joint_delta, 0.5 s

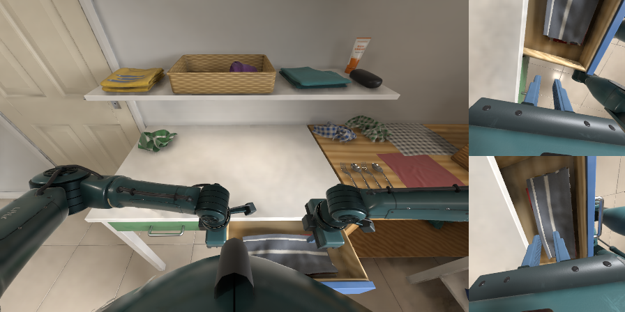R joints 82 61 -115 132 58 -68 -12, 317 -225 894, 11 0 -99, -99 -1 -11, 24. L joints 65 25 -95 120 56 -89 7, 319 44 894, 11 0 -99, -99 -2 -11, 24. Torso joints 470. Base. Head 0 43. Camera 112 0 1404, 73 0 -68, 0 -100 0

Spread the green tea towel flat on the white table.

R500499500500500499501500 L500501500500500500500500 B505515500 E501499
